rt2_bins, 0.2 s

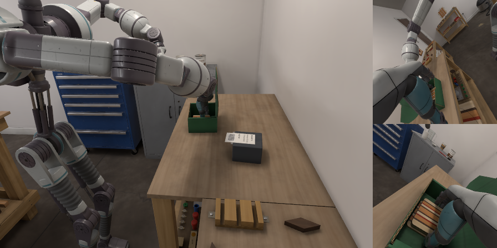R 631 257 36, 5 1 -100, -7 100 1, 93, tips 22 1 153, 30 114 154, 5 115 155. L 411 395 213, 30 -9 -95, -21 96 -16, 119, tips 21 14 152, 30 -130 153, 6 -130 154. Base. Camera 730 -835 559, -16 88 -45, 99 15 -6

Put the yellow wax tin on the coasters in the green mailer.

0 128 128 129 128 128 128 45 128 129 128 128 128 128 128 128 128 128 128 128 128 128 128 0 128 128 128 128 128 128 128 128 128 128 128 128
